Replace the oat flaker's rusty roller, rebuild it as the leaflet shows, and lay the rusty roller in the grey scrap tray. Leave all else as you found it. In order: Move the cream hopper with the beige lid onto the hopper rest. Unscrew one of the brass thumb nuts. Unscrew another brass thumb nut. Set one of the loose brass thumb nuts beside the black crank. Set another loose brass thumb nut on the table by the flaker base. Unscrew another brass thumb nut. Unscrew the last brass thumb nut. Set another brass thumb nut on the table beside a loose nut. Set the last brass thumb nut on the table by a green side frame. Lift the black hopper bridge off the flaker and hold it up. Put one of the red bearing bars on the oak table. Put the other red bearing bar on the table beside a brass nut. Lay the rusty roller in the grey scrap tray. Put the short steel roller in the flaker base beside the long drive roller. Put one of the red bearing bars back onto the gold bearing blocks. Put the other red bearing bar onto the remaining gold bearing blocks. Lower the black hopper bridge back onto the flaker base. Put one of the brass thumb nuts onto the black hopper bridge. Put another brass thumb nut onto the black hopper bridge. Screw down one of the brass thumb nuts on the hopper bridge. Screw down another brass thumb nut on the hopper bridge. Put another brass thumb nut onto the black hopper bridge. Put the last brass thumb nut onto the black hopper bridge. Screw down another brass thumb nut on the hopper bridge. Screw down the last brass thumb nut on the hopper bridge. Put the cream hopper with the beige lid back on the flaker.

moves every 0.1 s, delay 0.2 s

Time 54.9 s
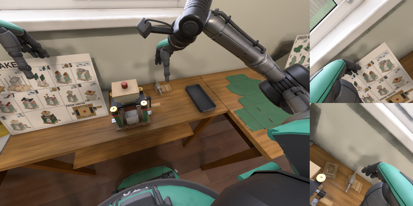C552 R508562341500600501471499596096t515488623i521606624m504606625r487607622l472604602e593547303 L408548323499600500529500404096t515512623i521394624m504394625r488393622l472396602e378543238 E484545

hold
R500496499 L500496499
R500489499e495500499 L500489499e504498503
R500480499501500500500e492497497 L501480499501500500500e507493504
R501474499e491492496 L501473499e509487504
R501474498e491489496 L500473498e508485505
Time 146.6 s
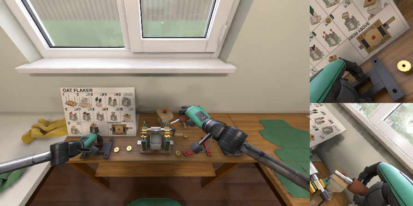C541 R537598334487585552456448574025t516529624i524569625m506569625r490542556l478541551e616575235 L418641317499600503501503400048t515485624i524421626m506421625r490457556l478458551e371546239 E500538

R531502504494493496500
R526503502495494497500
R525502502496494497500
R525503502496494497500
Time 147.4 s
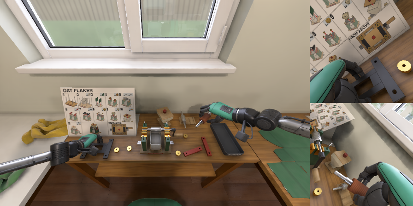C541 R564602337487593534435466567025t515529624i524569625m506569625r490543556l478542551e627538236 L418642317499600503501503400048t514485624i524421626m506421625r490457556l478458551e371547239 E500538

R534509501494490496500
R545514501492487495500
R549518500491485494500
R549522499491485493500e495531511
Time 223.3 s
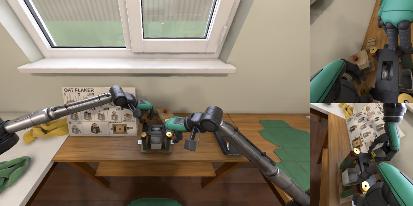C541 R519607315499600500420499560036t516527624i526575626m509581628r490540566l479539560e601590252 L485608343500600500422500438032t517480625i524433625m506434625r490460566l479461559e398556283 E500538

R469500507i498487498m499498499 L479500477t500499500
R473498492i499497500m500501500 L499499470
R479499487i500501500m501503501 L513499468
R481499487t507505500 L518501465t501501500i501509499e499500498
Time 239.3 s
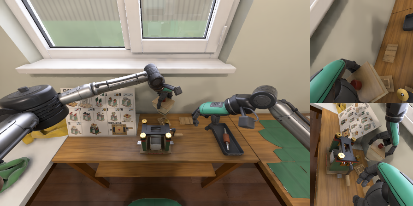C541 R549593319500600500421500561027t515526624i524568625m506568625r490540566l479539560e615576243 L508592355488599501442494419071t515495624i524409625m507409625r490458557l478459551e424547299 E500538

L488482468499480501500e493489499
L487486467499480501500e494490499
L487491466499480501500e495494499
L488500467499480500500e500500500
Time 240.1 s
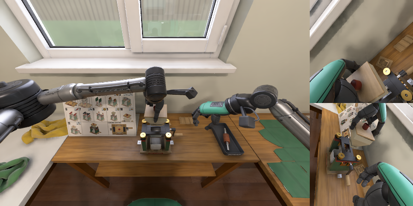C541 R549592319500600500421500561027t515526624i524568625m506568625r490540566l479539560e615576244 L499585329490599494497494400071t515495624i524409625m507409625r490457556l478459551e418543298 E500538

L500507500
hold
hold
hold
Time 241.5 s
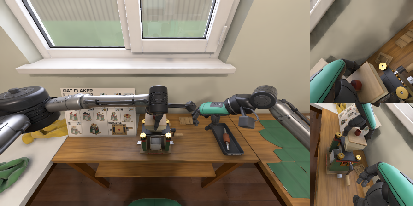C541 R549593319500600500421500561027t515526624i524568625m506568625r490540566l479539560e615576243 L499594328489599497500497400071t515495624i524409625m507409625r490457556l478459551e419547298 E500538

L500504500
L500502499
hold
hold
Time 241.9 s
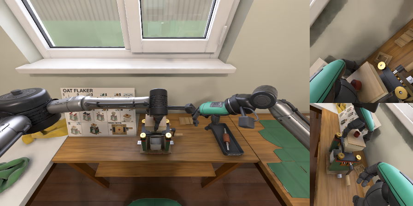C541 R549593319500600500421500561027t515526624i524568625m506568625r490540566l479539560e615576243 L499596328489599497500497400071t515495624i524409625m507409625r490457556l478459551e419548298 E500538

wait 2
Lt501484499i500508500m499508499
Lt500496500i500502500m500502500
L500499500t500501500i500499500m500499500
L500497500t500501500i500498500m500498500
L500490500t500501500i500498500m500498500
L500481500t500502500i500498500m500498500
L500472500t500508500i500494500m500494500r500501502l500501501
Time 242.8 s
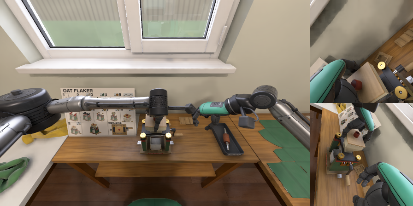C541 R549593319500600500421500561027t515526624i524568625m506568625r490540566l479539560e615576243 L499596328489599496500497400075t515498624i524407625m507407625r490457556l478459551e419548298 E500538

L498467500t500513499i500492500m500489500r500503503l501503503e498483502
L486468498500505499500t500510500m500491500r500502506l501502505
L471473497500510498500t500504500m500497500r500501504
L456481495500512497500r500500503
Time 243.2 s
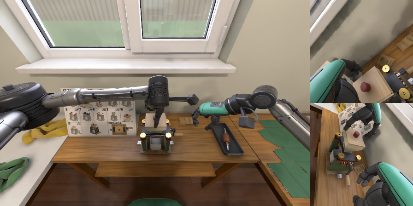C541 R549593319500600500421500561027t515526624i524568625m506568625r490540566l479539560e615576243 L498585328489599497500497400089t515505624i524401625m507401625r490459558l478460552e419543298 E500538

L446490494500513496500r500500502l500500502
L442496493500514496500t500499500r500500502
L442500493500515496500r500500502l500500502e439497435
L445502494500514496500r500500502
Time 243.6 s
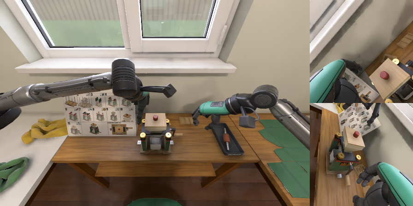C541 R549592319500600500421500561027t515526624i524568625m506568625r490540566l479539560e615576243 L482577326493600499484498401096t515510624i524398625m507398625r490460562l479461556e398541287 E500538

L449503495500512496500r500500502l500500502
L461503496499509497500
L475502498500506498500
L488501500
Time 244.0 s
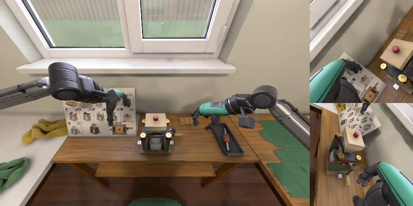C541 R549593319500600500421500561027t515526624i524568625m506568625r490540566l479539560e615576243 L459578323499600500464500407096t515509624i524398625m507398625r490460565l479461559e377540259 E500538

L496501500
hold
hold
hold
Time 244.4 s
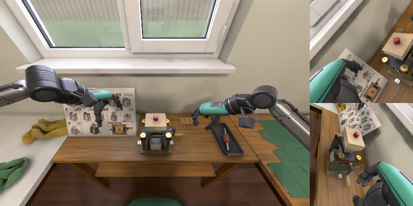C541 R549593319500600500421500561027t515526624i524568625m506568625r490540566l479539560e615576243 L452578322500600501459501409096t515509624i524398625m507398625r490460566l478461559e373539250 E500538

hold
hold
hold
hold
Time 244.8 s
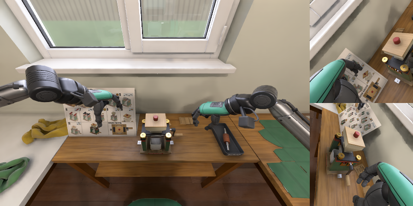C541 R549593319500600500421500561027t515526624i524568625m506568625r490540566l479539560e615576243 L452578322500600500459501409096t515509624i524398625m507398625r490460566l478461559e373539250 E500538

hold
hold
hold
hold
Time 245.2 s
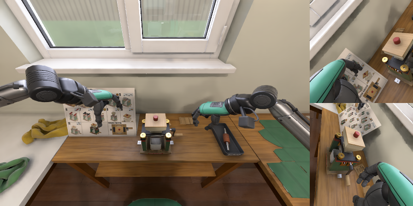C541 R549593319500600500421500561027t515526624i524568625m506568625r490540566l479539560e615576243 L452578322500600500459500409096t515509624i524398625m507398625r490460566l478461559e373539250 E500538

done
